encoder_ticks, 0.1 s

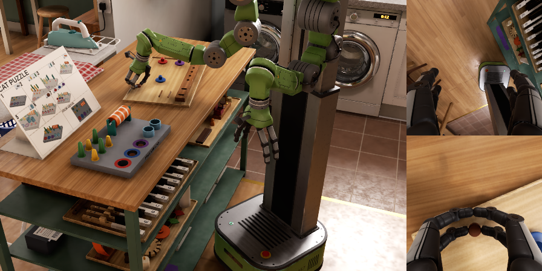R joints 49 -10 45 69 143 102 -104, 379 -582 25, 14 -31 -94, -92 -39 0, 0, tips 18 -8 131, 18 5 131, -18 19 131, -18 -18 131. L joints 18 -32 93 58 75 -165 147, 424 309 176, 0 0 -100, 0 -100 0, 126, tips 18 74 147, 18 -74 147, -18 -74 147, -18 74 147. Torso joints 782. Base. Camera 1307 1260 1016, -49 -69 -53, -82 58 1
2609,1938,2556,2828,3671,3205,859,0,18,-8,131,18,5,131,-18,19,131,-18,-18,131,2254,1679,3105,2706,2900,174,3718,126,18,74,147,18,-74,147,-18,-74,147,-18,74,147,782,0,0,2048

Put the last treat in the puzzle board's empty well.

2607,1937,2570,2832,3660,3228,848,0,18,-6,129,18,0,129,-18,15,129,-18,-15,129,2254,1679,3105,2706,2900,174,3718,126,18,74,147,18,-74,147,-18,-74,147,-18,74,147,782,0,0,2048
